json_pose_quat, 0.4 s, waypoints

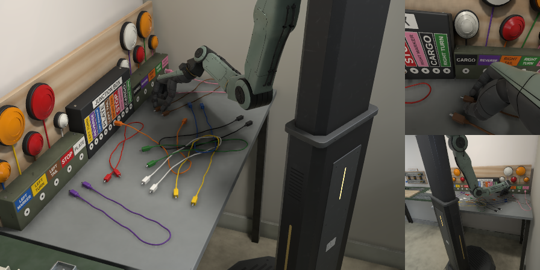R 617 17 19, -6 49 -87, 99 12 0, 10, tips 20 36 148, 21 77 150, 8 52 89, -13 48 80. Base. Camera -670 940 880, 63 -56 -54, -67 -74 -1
{"arm": {"position": [0.617, 0.017, 0.019], "rotation": [0.192, -0.640, -0.724, -0.172], "gripper": 0.010, "thumb": [0.020, 0.036, 0.148], "index": [0.021, 0.077, 0.150], "middle": [0.008, 0.052, 0.089], "ring": [-0.013, 0.048, 0.080]}, "base": [0.000, 0.000, 0.000]}

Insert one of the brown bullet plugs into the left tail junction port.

{"arm": {"rotation": [0.191, -0.643, -0.721, -0.172], "gripper": 0.005, "thumb": [0.019, 0.039, 0.148], "index": [0.021, 0.073, 0.150], "middle": [0.008, 0.053, 0.089], "ring": [-0.013, 0.048, 0.079]}}
